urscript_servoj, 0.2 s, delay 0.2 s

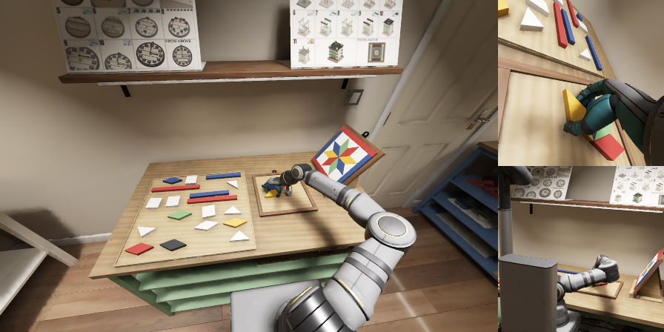R joints 67 74 82 95 -58 47 -28, 546 -33 23, 0 0 -100, 70 71 0, 44, tips 13 10 105, 20 67 105, 5 67 105. Torso joints 512. Base. Camera 24 147 645, 76 -10 -64, -12 -99 0
servoj([1.1770, 1.2883, 1.4277, 1.6597, -1.0092, 0.8139, -0.4894])
rq_move(115)
set_thumb([0.013, 0.010, 0.105])
set_index([0.020, 0.067, 0.105])
set_middle([0.005, 0.067, 0.105])
set_torso([0.512])
set_base([0.000, 0.000, 0.0000])

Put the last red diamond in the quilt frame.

servoj([1.1817, 1.2685, 1.4517, 1.6553, -0.9899, 0.8377, -0.4870])
rq_move(108)
set_index([0.020, 0.069, 0.105])
set_middle([0.005, 0.069, 0.105])
set_base([0.000, 0.000, 0.0003])
